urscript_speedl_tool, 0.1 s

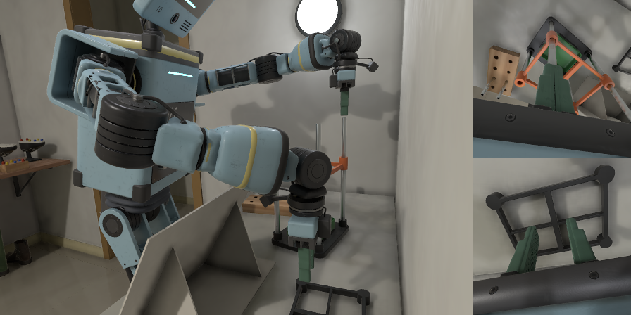R 120 337 530, 0 100 0, 38 0 92, 36. L 335 56 929, -1 100 -2, -24 -2 -97, 0. Base. Camera 1176, -1 19 98, 100 6 0

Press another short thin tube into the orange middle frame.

speedl(in_tool([0.000, 0.000, 0.000, 0.00, 0.00, 0.00]), a=5) # right
rq_move(172) # right
speedl(in_tool([0.000, 0.000, 0.000, 0.00, 0.00, 0.00]), a=5) # left
rq_move(254) # left
set_base([0.000, 0.000, 0.00])
